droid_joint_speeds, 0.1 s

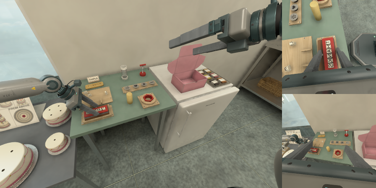R joints 76 61 -21 141 -92 88 66, 496 -238 432, 73 47 -50, 32 -88 -35, 128. L joints 94 49 -108 105 -75 49 -33, 610 169 59, 8 -49 -87, -98 -18 0, 58. Torso joints 694. Base. Camera 137 -15 576, 73 -13 -67, -18 -98 0

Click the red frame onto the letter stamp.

[0.00, 0.00, 0.00, 0.00, 0.00, 0.00, 0.00, 0.00, 0.06, 0.01, 0.03, 0.03, 0.03, 0.06, 0.04, 0.55, 0.000, 0.000, 0.000, 0.00]
